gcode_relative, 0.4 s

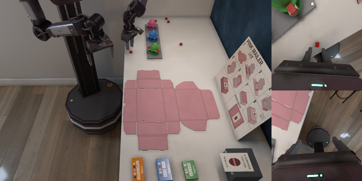R 376 1 985, 0 0 -100, 0 -100 0, 110. L 197 267 847, 0 0 -100, 36 -93 0, 34. Base. Camera 1199 -263 1698, -57 33 -75, 50 86 -1

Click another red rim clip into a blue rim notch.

T2 G91 G1 X0.0 Y-0.4 Z-4.8
